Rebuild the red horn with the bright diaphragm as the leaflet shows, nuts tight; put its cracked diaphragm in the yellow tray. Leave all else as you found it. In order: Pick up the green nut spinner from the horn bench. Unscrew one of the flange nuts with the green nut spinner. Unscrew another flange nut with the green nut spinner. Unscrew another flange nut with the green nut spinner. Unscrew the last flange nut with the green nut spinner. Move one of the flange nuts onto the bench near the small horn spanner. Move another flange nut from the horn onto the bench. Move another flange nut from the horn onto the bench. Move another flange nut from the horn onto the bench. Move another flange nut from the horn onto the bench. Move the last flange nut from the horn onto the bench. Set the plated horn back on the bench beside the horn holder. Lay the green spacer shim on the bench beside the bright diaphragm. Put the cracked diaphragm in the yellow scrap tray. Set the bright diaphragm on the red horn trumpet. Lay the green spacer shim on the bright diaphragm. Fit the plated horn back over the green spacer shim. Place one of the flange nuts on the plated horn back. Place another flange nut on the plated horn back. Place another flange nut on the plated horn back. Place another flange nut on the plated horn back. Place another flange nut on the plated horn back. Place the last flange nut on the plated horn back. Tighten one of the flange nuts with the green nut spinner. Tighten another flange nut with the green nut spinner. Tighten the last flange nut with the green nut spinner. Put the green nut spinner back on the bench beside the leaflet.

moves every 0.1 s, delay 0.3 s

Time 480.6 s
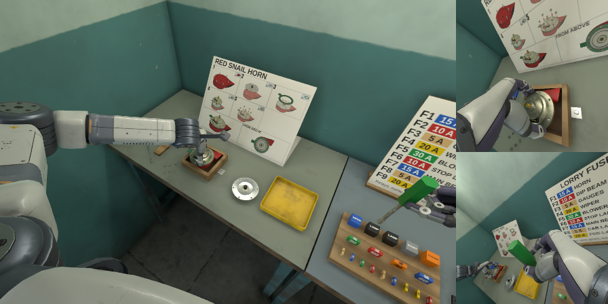C548 R594593306416531545548500588011t515528624i515564625m507545563r490543556l478542551e635553186 L476642380500600500500500400077t515499624i524407625m506407625r490460566l479461560e402566326 E524548

Lt500494500i500504500m500505500
hold
Lt500494500i500504500
Lt500499500i500505500m500499500
hold
Li501500500
Lt500494501i500502500m500503500r500500499l500500499
Lt500488500i500504500m500505499r500500497l500500497
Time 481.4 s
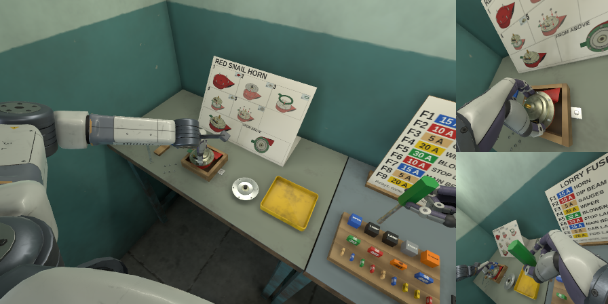C548 R594593306416531545548500588011t515528624i515564625m507545563r490543556l478542551e635553186 L476643381500600500501500400070t515495624i524412625m506409625r490460566l479461560e402566326 E524548

Lt500485500i499507500m500507499l501500497
Lr500500497
Lr500500497l501499498
Ll500500498
Lr500500497l500500498
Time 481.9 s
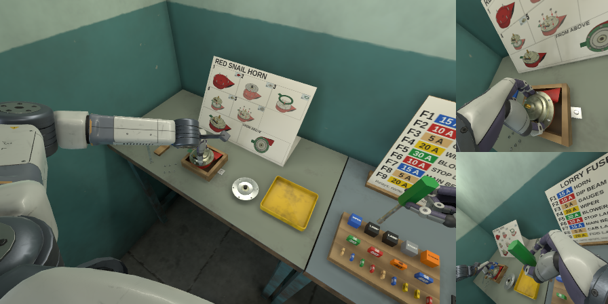C548 R594593306416531545548500588011t515528624i515564625m507545563r490543556l478542551e634553186 L476643381500600500501500400068t515494624i524413625m506409625r490460564l479461557e402566326 E524548

Lr500500497l500500498
hold
Lr500499497l500499498
L500498500
L500496500
L500494500r499499499l500499498
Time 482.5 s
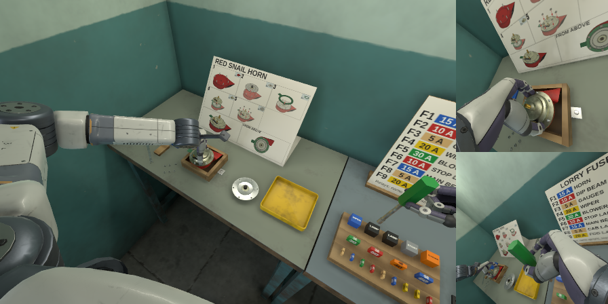C548 R594593306416531545548500588011t515528624i515564625m507545563r490543556l478542551e635553186 L476643381500600500501500400068t515494625i524413625m506409625r491460559l479460554e402566326 E524548

L500492500
L500490500
L501488500r500498499
L501490500
L503491500
